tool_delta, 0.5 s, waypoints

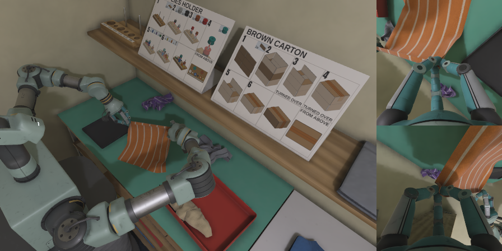R -23 884 837, -28 58 76, -95 -28 -14, 0, tips 0 -8 144, 3 5 143, -6 0 141. L -260 902 891, 51 85 -7, -83 47 -30, 1, tips 0 7 147, 8 3 148, 6 -8 143. Base. Camera 1043, 4 71 70, 100 -6 0

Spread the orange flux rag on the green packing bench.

R528505493499515503519t500518488i478485480m523491482 L518512500500500500540t500473481i462514467m520523476 B500500500
